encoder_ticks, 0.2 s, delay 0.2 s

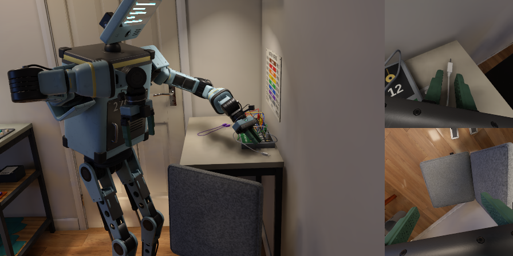R joints 131 58 -110 122 -75 86 -119, 377 -264 247, 0 0 -100, 1 100 0, 110. L joints 54 56 -57 102 36 -44 -141, 573 306 59, 72 -18 -67, -23 -97 1, 22. Torso joints 498. Base. Camera 1125 -1091 637, -51 80 -32, 85 52 -6
3539,2706,794,3436,1195,3026,699,110,2658,2688,1394,3208,2456,1551,442,22,498,0,0,2048

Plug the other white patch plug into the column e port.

3538,2706,794,3435,1195,3026,699,110,2664,2676,1387,3189,2458,1555,428,22,498,0,0,2048
